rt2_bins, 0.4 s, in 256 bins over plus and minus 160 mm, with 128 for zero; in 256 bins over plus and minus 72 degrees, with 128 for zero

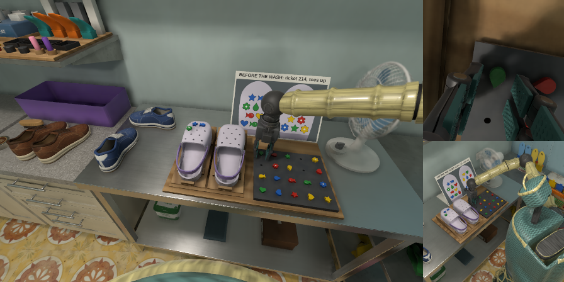R 717 52 54, 0 0 -100, 13 -99 0, 35. Base. Camera 128 32 615, 68 29 -67, 39 -92 0

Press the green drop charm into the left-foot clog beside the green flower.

0 128 128 123 128 128 129 175 128 128 128
